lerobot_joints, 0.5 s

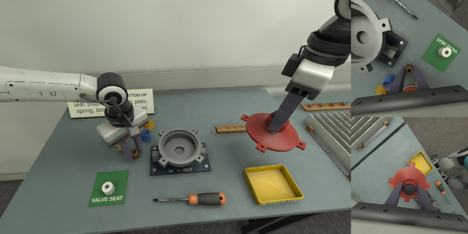R joints 98 56 -79 109 100 -105 5, 421 -264 197, 0 0 -100, -76 65 0, 47. L joints 99 34 -112 106 -87 72 -66, 432 141 25, 0 0 -100, -70 71 0, 30. Torso joints 369. Base. Head 0 46. Camera 151 0 489, 70 0 -72, 0 -100 0
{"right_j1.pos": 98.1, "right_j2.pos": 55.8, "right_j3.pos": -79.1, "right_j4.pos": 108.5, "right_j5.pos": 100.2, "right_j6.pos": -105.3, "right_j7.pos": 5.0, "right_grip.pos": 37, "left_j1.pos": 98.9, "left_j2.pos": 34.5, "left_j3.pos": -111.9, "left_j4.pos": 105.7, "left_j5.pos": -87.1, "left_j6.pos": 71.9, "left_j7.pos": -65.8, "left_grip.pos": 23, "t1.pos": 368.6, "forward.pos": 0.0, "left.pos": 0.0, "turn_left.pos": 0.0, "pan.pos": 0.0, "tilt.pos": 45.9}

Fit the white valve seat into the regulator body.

{"right_j1.pos": 98.2, "right_j2.pos": 55.8, "right_j3.pos": -79.0, "right_j4.pos": 108.6, "right_j5.pos": 100.3, "right_j6.pos": -105.4, "right_j7.pos": 5.1, "right_grip.pos": 29, "left_j1.pos": 100.4, "left_j2.pos": 35.1, "left_j3.pos": -110.9, "left_j4.pos": 106.6, "left_j5.pos": -85.7, "left_j6.pos": 73.5, "left_j7.pos": -65.9, "left_grip.pos": 38, "t1.pos": 368.6, "forward.pos": 0.0, "left.pos": 0.0, "turn_left.pos": 0.0, "pan.pos": -0.2, "tilt.pos": 45.8}
